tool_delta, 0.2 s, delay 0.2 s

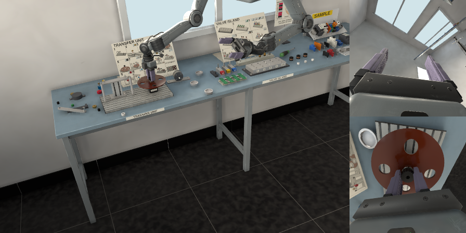R -232 937 1902, 1 100 0, 60 0 -80, 30. L 198 630 1541, -82 -28 -50, 37 40 -84, 94. Base. Camera 1871, -5 55 84, 100 9 0

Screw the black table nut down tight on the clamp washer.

R498501500499500599470 L500500501 B500500500
